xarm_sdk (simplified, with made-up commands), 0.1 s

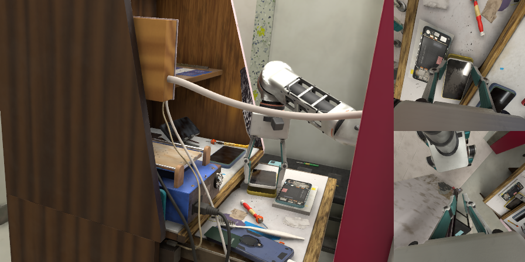R 316 50 311, 0 -1 -100, 0 100 -1, 20. L 554 498 -6, -6 4 -100, 65 76 0, 71. Camera -190 1132 387, 84 -47 -28, -47 -88 7
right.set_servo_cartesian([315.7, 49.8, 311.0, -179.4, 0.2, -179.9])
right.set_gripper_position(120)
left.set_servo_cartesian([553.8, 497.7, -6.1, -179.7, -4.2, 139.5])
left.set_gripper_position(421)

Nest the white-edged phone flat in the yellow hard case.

right.set_servo_cartesian([315.6, 49.7, 311.0, -179.4, 0.2, -179.9])
left.set_servo_cartesian([555.7, 495.8, -5.8, -179.8, -4.0, 139.5])
left.set_gripper_position(360)
